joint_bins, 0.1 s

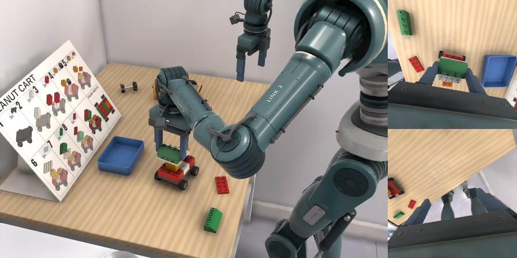R joints 121 -4 -134 107 -62 42 -94, 352 14 214, 0 0 -100, 0 -100 0, 110. L joints 11 57 -23 109 52 -95 127, 370 372 115, -1 9 -100, 99 15 0, 63. Torso joints 467. Base. Camera -220 1039 840, 49 -64 -59, -79 -61 1

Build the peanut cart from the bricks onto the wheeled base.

128 128 128 128 128 128 128 255 128 127 127 127 127 129 127 117 128 128 128 128
